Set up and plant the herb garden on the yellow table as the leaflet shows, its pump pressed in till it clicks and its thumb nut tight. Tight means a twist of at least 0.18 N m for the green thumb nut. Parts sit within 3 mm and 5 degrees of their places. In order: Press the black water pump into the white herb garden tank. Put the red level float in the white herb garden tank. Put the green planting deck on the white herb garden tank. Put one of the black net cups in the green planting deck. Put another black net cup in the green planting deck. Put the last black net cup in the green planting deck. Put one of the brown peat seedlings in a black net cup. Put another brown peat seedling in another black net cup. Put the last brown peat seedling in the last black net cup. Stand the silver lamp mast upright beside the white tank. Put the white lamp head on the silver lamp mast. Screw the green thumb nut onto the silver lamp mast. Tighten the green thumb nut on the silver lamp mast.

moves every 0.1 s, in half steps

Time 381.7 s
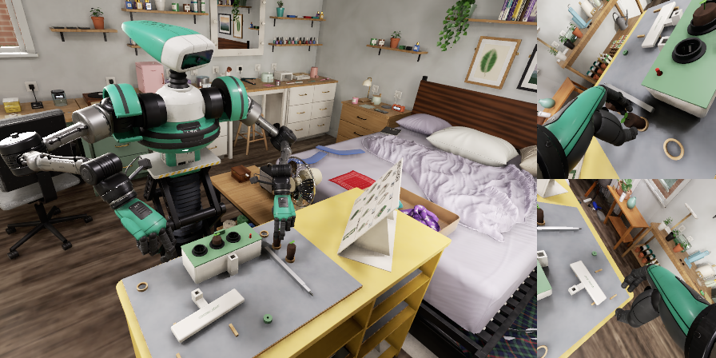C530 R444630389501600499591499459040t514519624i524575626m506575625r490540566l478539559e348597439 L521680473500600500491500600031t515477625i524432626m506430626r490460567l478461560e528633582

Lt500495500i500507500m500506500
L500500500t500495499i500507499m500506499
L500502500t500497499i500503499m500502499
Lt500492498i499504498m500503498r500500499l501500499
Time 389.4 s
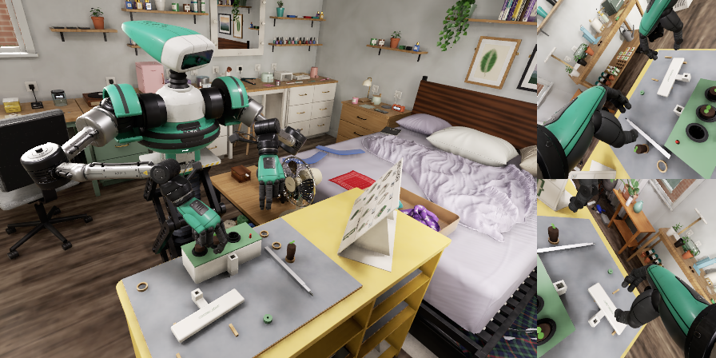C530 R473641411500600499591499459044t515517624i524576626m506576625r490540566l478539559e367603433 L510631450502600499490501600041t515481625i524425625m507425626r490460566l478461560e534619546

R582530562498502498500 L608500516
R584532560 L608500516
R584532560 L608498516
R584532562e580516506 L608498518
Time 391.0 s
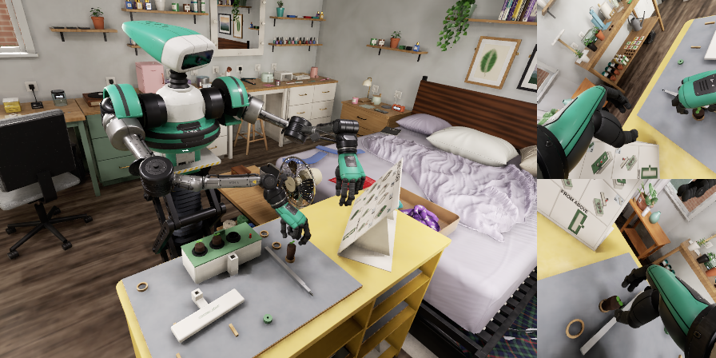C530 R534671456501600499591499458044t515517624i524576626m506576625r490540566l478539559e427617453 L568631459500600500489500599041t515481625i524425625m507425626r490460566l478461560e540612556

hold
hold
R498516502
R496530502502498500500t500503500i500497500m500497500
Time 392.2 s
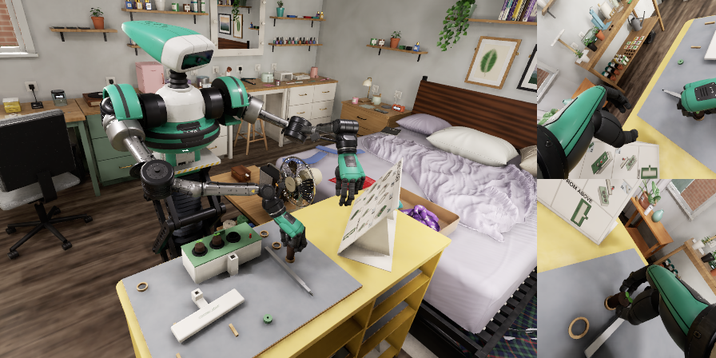C530 R534680456501600500591499458026t515524624i524565626m506566625r490540566l478539559e427621455 L568631459500600500489500599041t515481625i524425625m507425626r490460566l478461560e540612556

Rt500503499i499497499m500499499
R498502500t500508498i499496498m500498498r500501499l501500499
Rt501514497i499494498m500497498r500500497l501500497
Rt501511498i499495499m500497499
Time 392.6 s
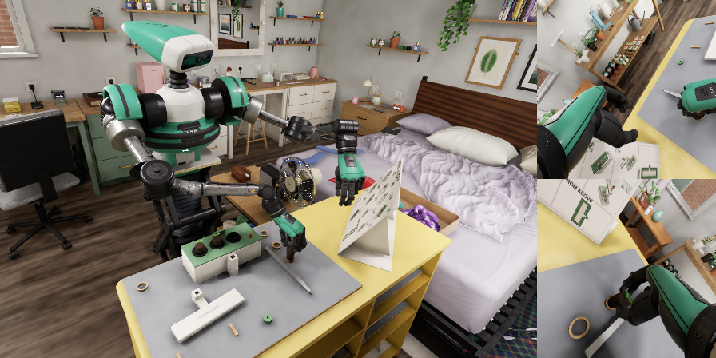C530 R534680456501600500591499458024t515525624i524563625m506564625r490540565l479539558e427621455 L568631459500600500489500599041t515481625i524425625m507425626r490460566l478461560e540612556

R500496500r500500497
R500476500m500496499r500500497l501500498
R500450500i499494498r500500497l501500498e498476484
R500422500r500500497l500500498e498464480
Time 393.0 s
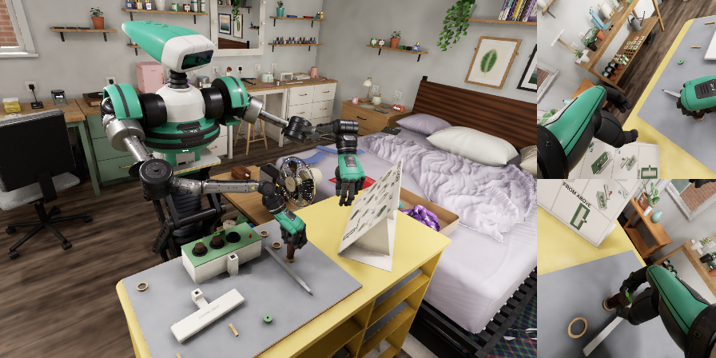C530 R534675456501600500591499458023t515525624i524564626m506564625r490540561l479540555e426619453 L568631459500600500489500599041t515481625i524425625m507425626r490460566l478461560e540612556

R496406500t501510498i499493498r500500497l500500498e498462478
R484402502t501511497l500500498e490464474
R470408504498500502500t501512497i499493498m500495498r500501498l500501498e480468470
R442430504t501513497l500501498e456480462
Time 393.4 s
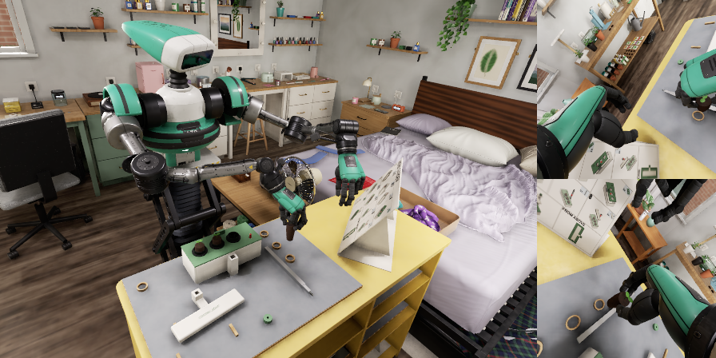C530 R530654456501600499591498458023t515526624i524564626m506564625r491540558l479540553e424611447 L568631459500600500489500599041t515481625i524425625m507425626r490460566l478461560e540612556

R416458504r499501498e434494456
R400480504r499501499l500501499e420504458
R396496506e414508464
R394502506500500502500e412508470
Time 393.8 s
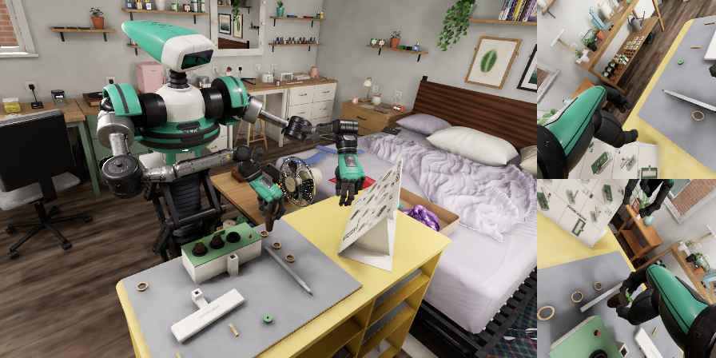C530 R513648457502600498591498458023t515526624i524564626m506564625r490541557l478541551e407611438 L568631459500600500489500599041t515481625i524425625m507425626r490460566l478461560e540612556

R396504508r500502499e410506476
R398510508e410506482
R404516506e414504490
R428530504
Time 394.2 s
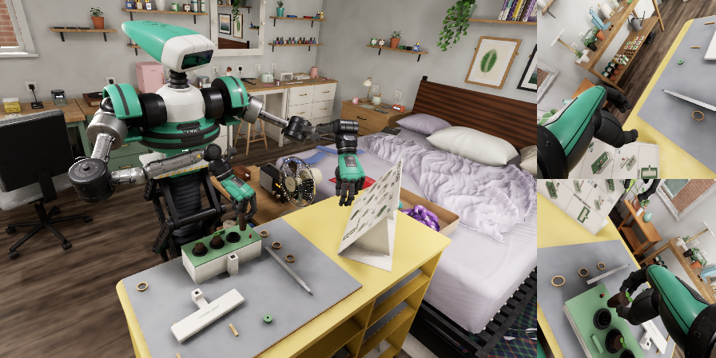C530 R489650458502600497591497458023t515526624i524564626m506564625r490543556l478541551e388612434 L568631459500600500489500599041t515481625i524425625m507425626r490460566l478461560e540612556

R458534502
R482526502
hold
hold
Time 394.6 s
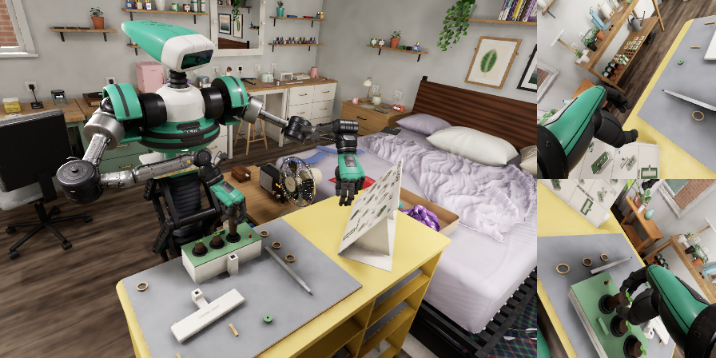C530 R483655458501600497591498458023t515526624i524564626m506564625r490543556l478541551e382614435 L568631459500600500489500599041t515481625i524425625m507425626r490460566l478461560e540612556

hold
R500510500498500502500
R500524500
R500536502498500500500
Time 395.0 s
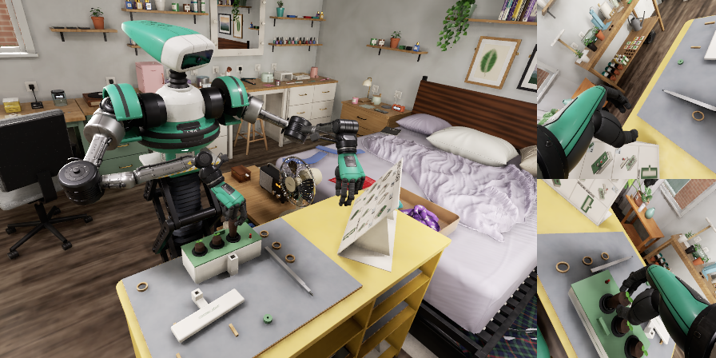C530 R483657458500600497591499458023t515526624i524564626m506564625r490543556l478541551e383615435 L568631459500600500489500599041t515481625i524425625m507425626r490460566l478461560e540612556

R500540500
R500540500
R500538500
R500530502
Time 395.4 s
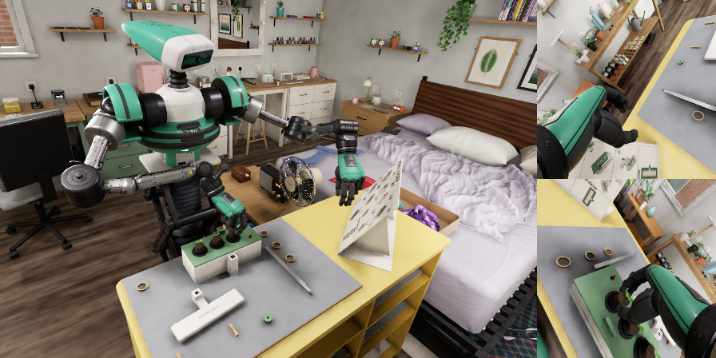C530 R484667458500600496591498458023t515526624i524564626m506564625r490543556l478541551e382619437 L568631459500600500489500599041t515481625i524425625m507425626r490460566l478461560e540612556

R500522500
R500512500
hold
hold
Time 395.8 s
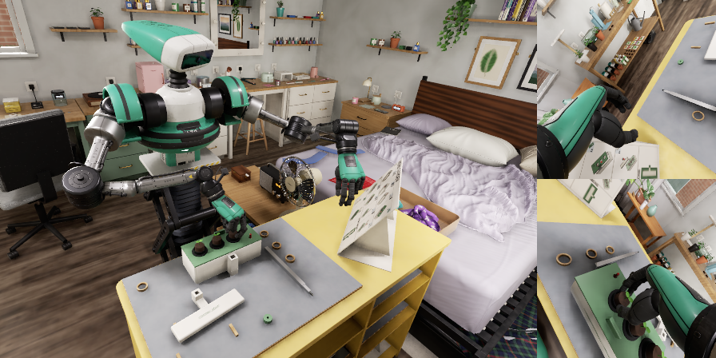C530 R484670458500600496591498458023t515526624i524564626m506564625r490543556l478541551e382620437 L568631459500600500489500599041t515481625i524425625m507425626r490460566l478461560e540612556

hold
Rt501506499i499496499m500497499
Rt499500500i500499500m500499500
Rt500499500i500501500m500501500
Rt500499500i500502500m500502500
Rt500498500i500503500m500503500
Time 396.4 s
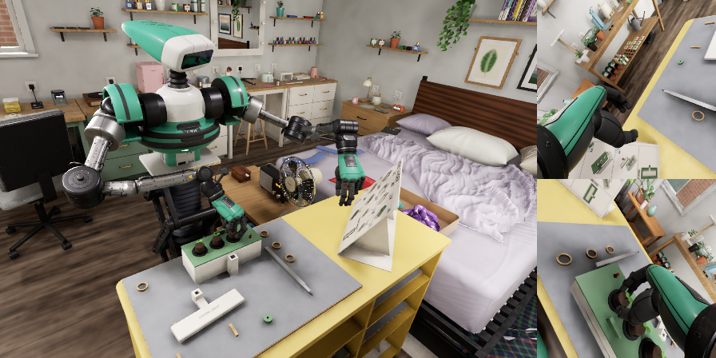C530 R484670458500600496591498458026t515524624i524565626m506565625r490543556l478541551e382620437 L568631459500600500489500599041t515481625i524425625m507425626r490460566l478461560e540612556

Rt500498500i500503500m500503500
R500498500t500493500i500509500m500508500r500498503l500499502
Rt500495500r500497504l500498505
Rt500497500m500506500r500499505
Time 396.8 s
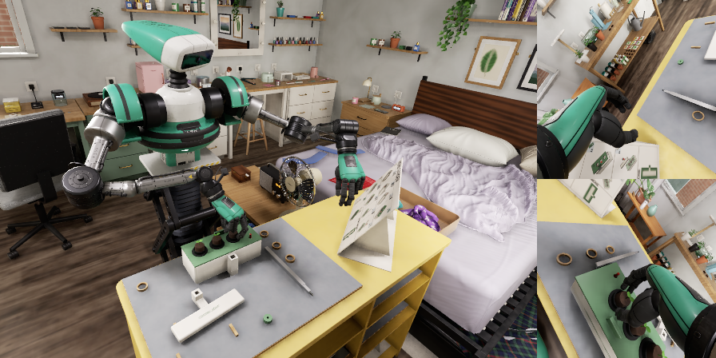C530 R484670458500600496591498458039t515519624i524573626m506572625r490541558l478540553e382620437 L568631459500600500489500599041t515481625i524425625m507425626r490460566l478461560e540612556

Rr500499503
Rr500500502l501500502
Rr500500502
Rr500500502l501500502
Rr500500502l500500502
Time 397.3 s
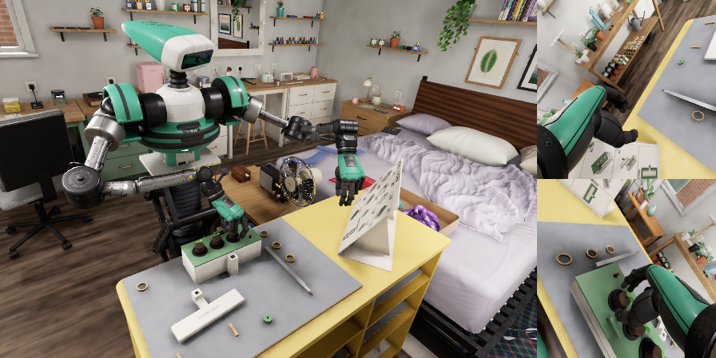C530 R484670458500600496591498458041t515518624i524575626m506575625r490541563l479539558e382620437 L568631459500600500489500599041t515481625i524425625m507425626r490460566l478461560e540612556

R500488500r500500502
R500468500r500500502l500500502e504482492
R500444502r500500502e506472488
R500424500e508468486
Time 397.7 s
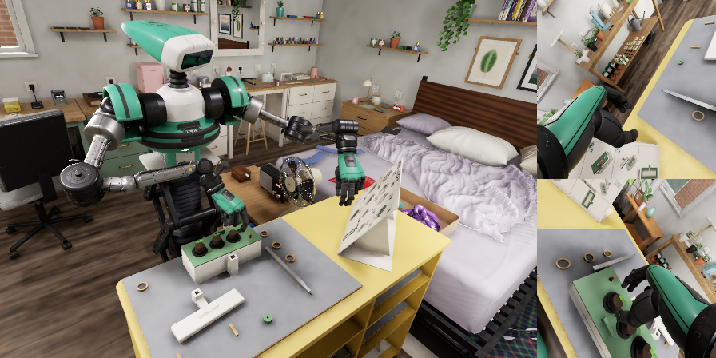C530 R484661458500600496591498458041t515518624i524575626m506575625r490540566l479539560e382617436 L568631459500600500489500599041t515481625i524425625m507425626r490460566l478461560e540612556

R500410500
R498406500
R500414502
R500432502
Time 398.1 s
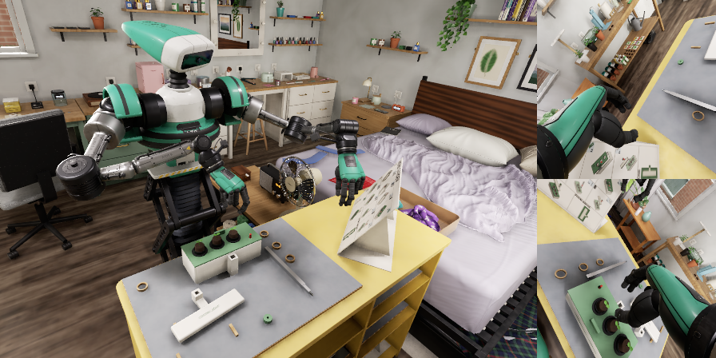C530 R483642459501600496591498458041t515518624i524575626m506575625r490540566l479539560e384610433 L568631459500600500489500599041t515481625i524425625m507425626r490460566l478461560e540612556

R500456500
hold
R500496500
hold
hold
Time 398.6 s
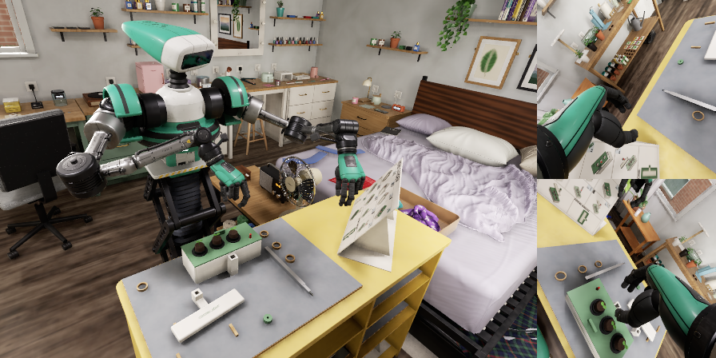C530 R483638459500600496591498459041t515518624i524575626m506575625r490540566l479539560e386608433 L568631459500600500489500599041t515481625i524425625m507425626r490460566l478461560e540612556

R500506500e502512502 L500504500
R502520500e506548506 L500520500e498528494
R502536500e512584512 L500540500e496554490
R500548500e512600514 L500550498e496566490
